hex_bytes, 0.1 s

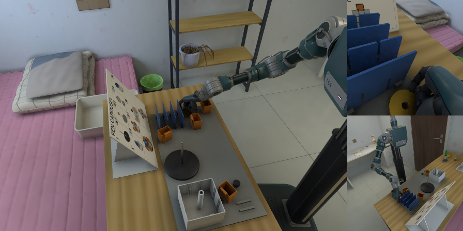R 49 874 878, -20 94 -29, -72 6 69, 31, tips 16 15 109, 16 79 108, 6 44 63, -10 41 57, -22 41 52. Base. Camera 884, -1 71 71, 100 2 0

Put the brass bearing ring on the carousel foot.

8137FF7DF800800800D45800800800800800800800800800800800800800800800800800800
